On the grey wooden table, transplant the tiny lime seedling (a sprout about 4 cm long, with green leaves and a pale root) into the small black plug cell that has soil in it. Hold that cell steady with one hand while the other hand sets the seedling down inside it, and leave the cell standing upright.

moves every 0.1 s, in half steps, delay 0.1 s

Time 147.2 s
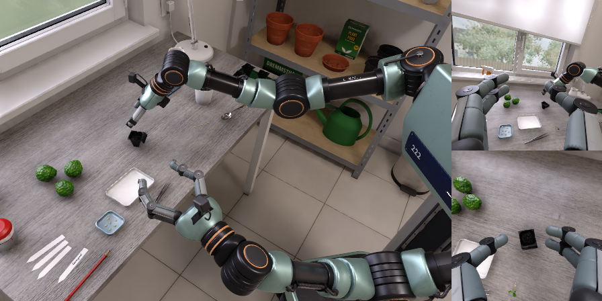C545 R452680454449585512522500597058t500462636i512537637m488537637e561643447 L483636361429488570571489570058t500538646i512463647m488463647e601665329

R504540499e499538498 L504540499e498540497
R504536499e499536498 L503536498e498538497
R503532500e496534498 L503532498e496536498
R502520499e496528498 L503522498e493530498
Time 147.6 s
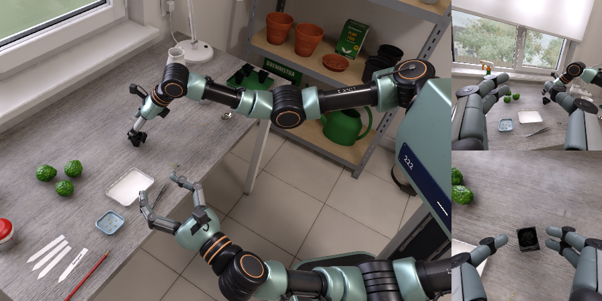C545 R452690454449585512522500597058t500462636i512537637m488537637e561653447 L483645361429488570571489570058t500538646i512463647m488463647e601674329

R503512498e496516498 L504512499e496518498
hold
R504498499
hold
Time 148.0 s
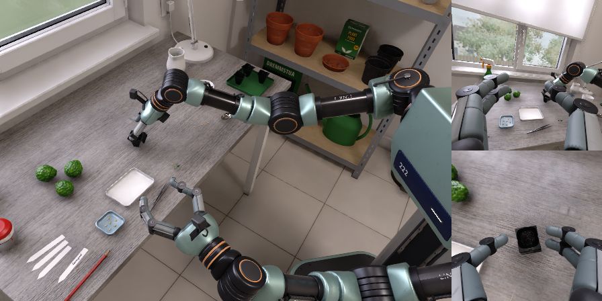C545 R452693454449585512522500597058t500462636i512537637m488537637e561657446 L483649361429488570571489570058t500538646i512463647m488463647e601679329

L502500499
hold
R503502500
R502518499500502500500
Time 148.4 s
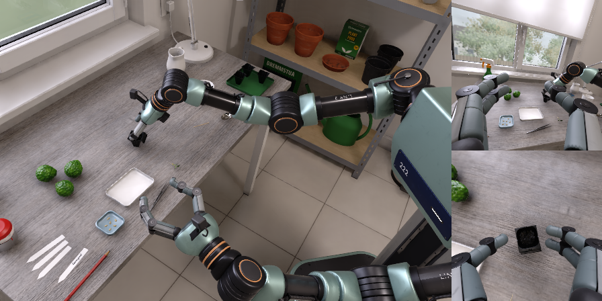C545 R452693454449585512522500597058t500462636i512537637m488537637e561657446 L483649361429488570571489570058t500538646i512463647m488463647e601678329

R500534500
R500538500
R500532500500502503500
R502526499
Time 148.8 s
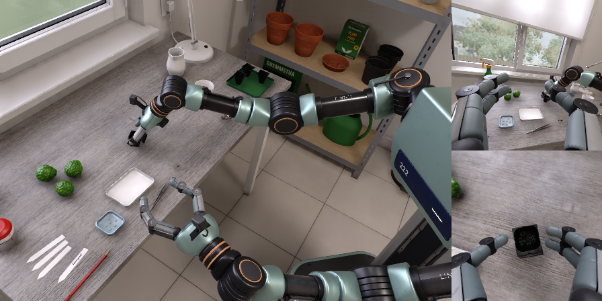C545 R452699454449585512523500597058t500462636i512537637m488537637e561657446 L483649361429488570571489570058t500538646i512463647m488463647e601678329

R502522499
R502508499500500500500
hold
hold
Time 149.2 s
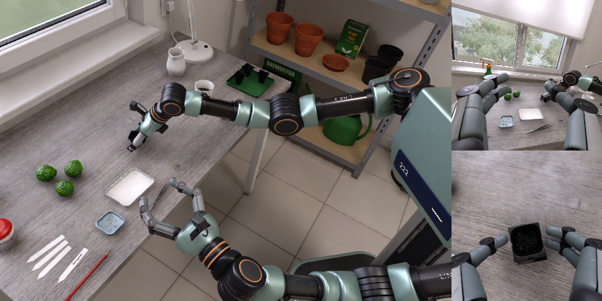C545 R451704454449585513524500597058t500462636i512537637m488537637e561658446 L483649361429488570571489570058t500538646i512463647m488463647e601678329

Rt500502497i500496494m500496494
Rt500512493i500488493m500488493
Ri500488495m500488495
Ri500490498m500490498
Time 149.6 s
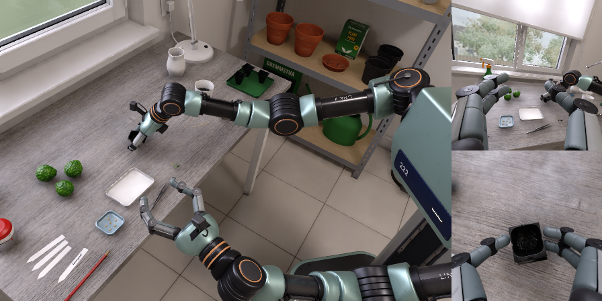C545 R451704454449585513524500597039t500471631i512527631m488527631e561658446 L483649361429488570571489570058t500538646i512463647m488463647e601678329

Ri500488499m500488499
Rt500502500i500494500m500494500
Rt500491504i500501500m500495500
Rt500508499i500500499m500501499
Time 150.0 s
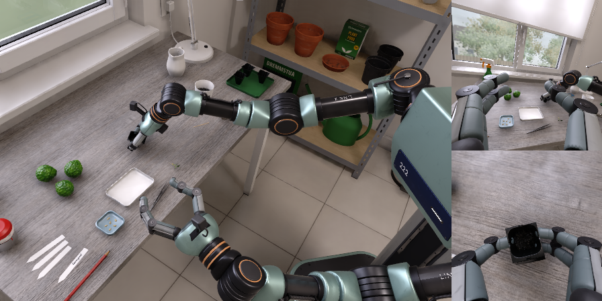C545 R451704454449585513524500597031t500472630i512521631m488520631e561658446 L483649361429488570571489570058t500538646i512463647m488463647e601678329

hold
hold
hold
hold
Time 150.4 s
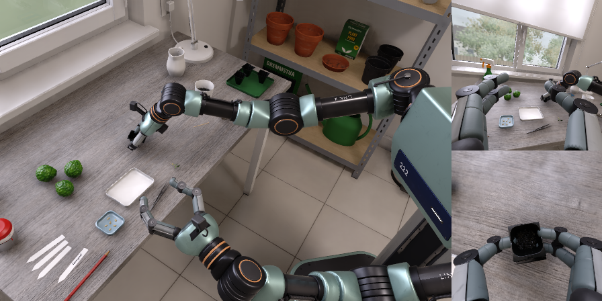C545 R451704454449585513524500597029t500476630i512524631m488522631e561658446 L483649361429488570571489570058t500538646i512463647m488463647e601678329

hold
hold
hold
hold
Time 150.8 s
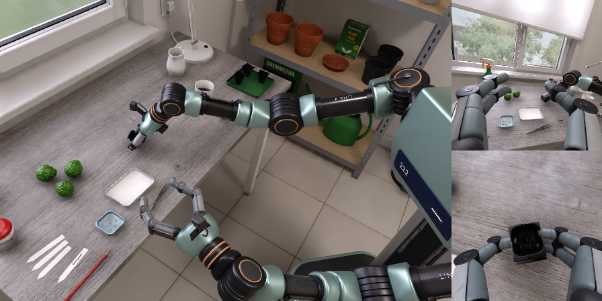C545 R451704454449585513524500597029t500477630i512524631m488522631e561658446 L483649361429488570571489570058t500538646i512463647m488463647e601678329

R504476499
R504452495
R506430481500496500500
R511424462500488500500
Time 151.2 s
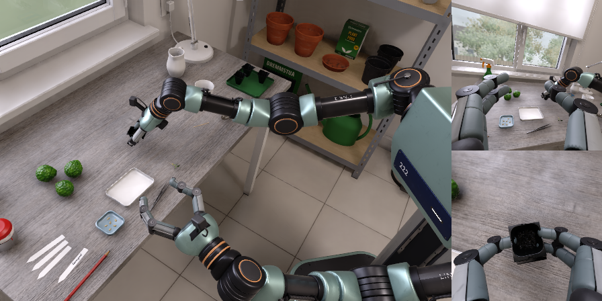C545 R451696453448585512523500597029t500477630i512524631m488522631e561657446 L483649361429488570571489570058t500538646i512463647m488463647e601678329

R517430435500480500500
R521444417502474499500
R521452407500470500500
R521452404500470500500
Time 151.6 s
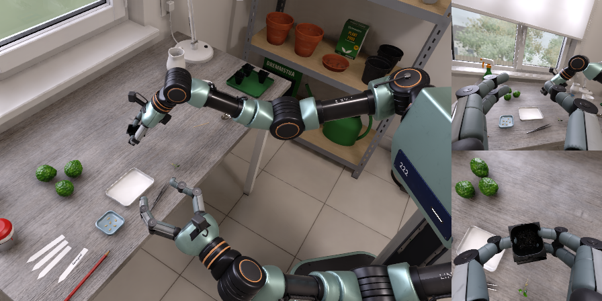C545 R454685439447585505508500600029t500477630i512524631m488522631e561658442 L483649361429488570571489570058t500538646i512463647m488463647e601678329

R521454407500470500500
R521452407500470500500
R521454407500470500500
R521454407500470500500
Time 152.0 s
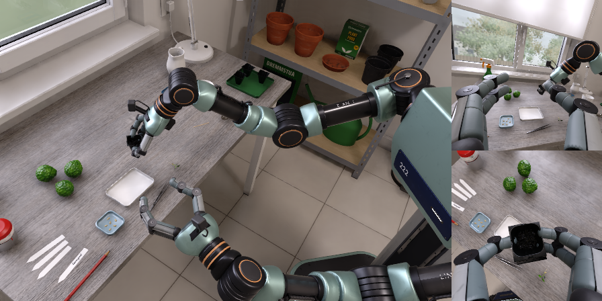C545 R459674416448585491483499599029t500477630i512524631m488522631e561657432 L483649361429488570571489570058t500538646i512463647m488463647e601678329

R519452406499470498500
R519454408499470498500
R521454407500470500500
R520456410500470500500
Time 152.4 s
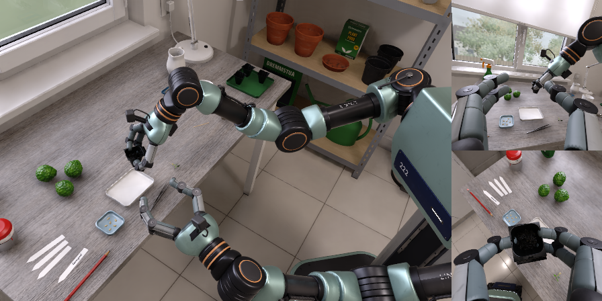C545 R462666398451585481464500593029t500477630i512524631m488522631e561653425 L483649361429488570571489570058t500538646i512463647m488463647e601678329

R518456414498472501500
R518462427498476501500
R516468441500480500500
R512476456500486500500
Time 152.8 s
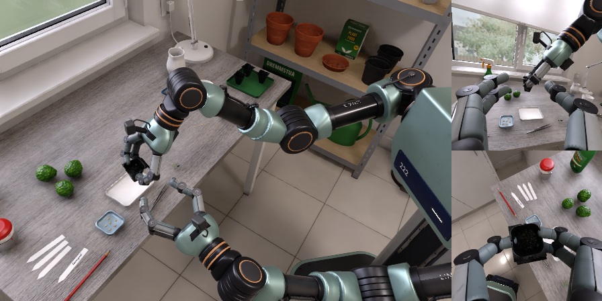C545 R466658381455585472447500585029t500477630i512524631m488522631e560646417 L483649361429488570571489570058t500538646i512463647m488463647e601678329

R506486475
hold
hold
hold
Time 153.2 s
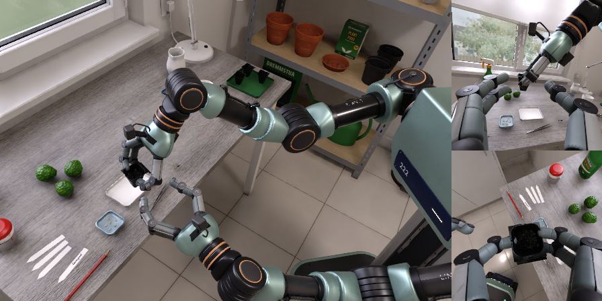C545 R466655376456585470443500582029t500477630i512524631m488522631e560642415 L483649361429488570571489570058t500538646i512463647m488463647e601678329

R503498500500498500500
L500500503
L485516514500502500500
L469530528
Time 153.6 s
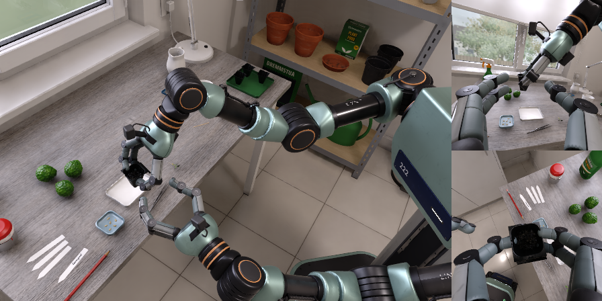C545 R466655376457585470442500582029t500477630i512524631m488522631e560642415 L482650362430488570571489570058t500538646i512463647m488463647e600677329

L457534540500502500500
L455528544
L462514539
L470504533
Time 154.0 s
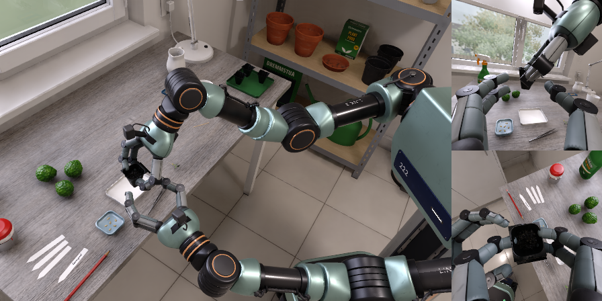C545 R466656376457585470442500582029t500477630i512524631m488522631e560642415 L473656370431488571572489569058t500538646i512463647m488463647e595671330

L478498527
L484496522t500496500i500504500m500504500
L491496512t500495500i500505500m500505500
L498498504t500495500i500505500m500505500
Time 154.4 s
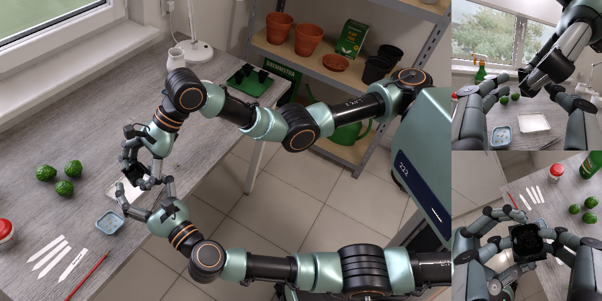C545 R466656376457585470442500582029t500477630i512524631m488522631e560642415 L468657375430488571572489569053t500535646i512466647m488466647e588660331

Lt500498500i500502500m500502500
Lt500497500i500502500m500502500
L506496501
Li500502500m500502500
Lt500493500i500507500m500507500
Lt500488500i500512500m500512500
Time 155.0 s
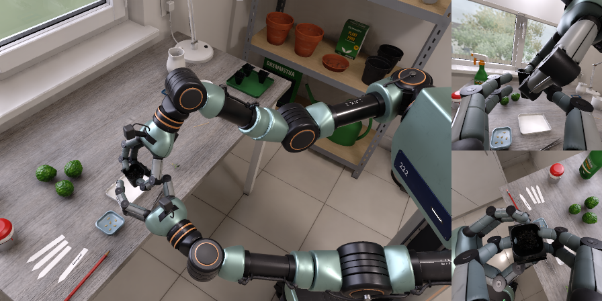C545 R466656376457585470442500582029t500477630i512524631m488522631e560642415 L467657375430488571572489569046t500531646i512469647m488469647e588659331

Lt500488500i500512500m500512500
Lt500499500i500501500m500501500
Lt500496499i500502499m500502499
Lt500495498i500503499m500503499
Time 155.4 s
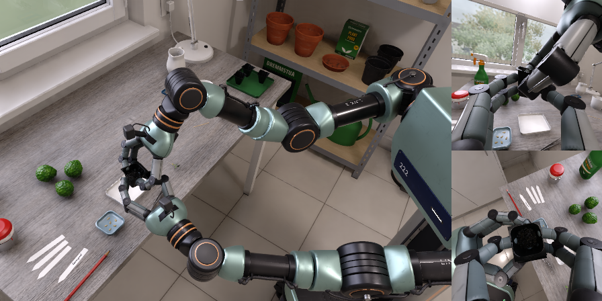C545 R466656376457585470442500582029t500477630i512524631m488522631e560642415 L467657376430488571572489569027t500523646i512479647m488479647e588659331

Lt500495499
hold
hold
hold
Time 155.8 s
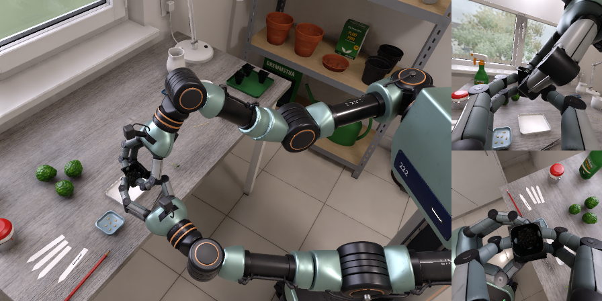C545 R466656376457585470442500582029t500477630i512524631m488522631e560642415 L467657376430488571572489569025t500522646i512480646m488480646e588659331

hold
L506496498
hold
hold
